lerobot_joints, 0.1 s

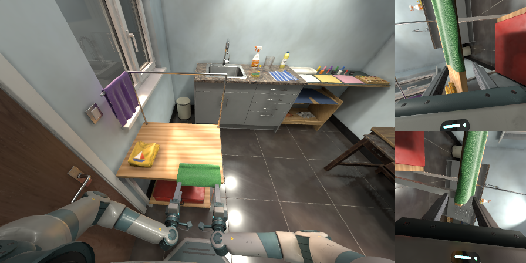R joints 18 25 -96 96 -57 -84 19, 447 -88 809, 95 0 -31, 31 0 95, 70. L joints 30 29 -113 99 -49 -92 29, 446 137 808, 95 0 -31, -31 0 -95, 69. Torso joints 901. Base. Head 4 45. Camera 134 6 1629, 70 5 -71, 7 -100 0
{"right_j1.pos": 18.2, "right_j2.pos": 25.3, "right_j3.pos": -96.3, "right_j4.pos": 96.3, "right_j5.pos": -56.7, "right_j6.pos": -84.3, "right_j7.pos": 19.1, "right_grip.pos": 55, "left_j1.pos": 29.5, "left_j2.pos": 28.6, "left_j3.pos": -113.3, "left_j4.pos": 98.8, "left_j5.pos": -49.5, "left_j6.pos": -92.4, "left_j7.pos": 29.2, "left_grip.pos": 54, "t1.pos": 901.2, "forward.pos": 0.0, "left.pos": 0.0, "turn_left.pos": 0.0, "pan.pos": 4.1, "tilt.pos": 45.0}

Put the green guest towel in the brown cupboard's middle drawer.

{"right_j1.pos": 18.8, "right_j2.pos": 24.9, "right_j3.pos": -95.9, "right_j4.pos": 94.8, "right_j5.pos": -56.1, "right_j6.pos": -83.1, "right_j7.pos": 19.8, "right_grip.pos": 55, "left_j1.pos": 30.0, "left_j2.pos": 28.3, "left_j3.pos": -112.8, "left_j4.pos": 97.3, "left_j5.pos": -48.8, "left_j6.pos": -91.0, "left_j7.pos": 29.8, "left_grip.pos": 54, "t1.pos": 901.1, "forward.pos": -0.3, "left.pos": 0.0, "turn_left.pos": 0.0, "pan.pos": 4.1, "tilt.pos": 45.1}
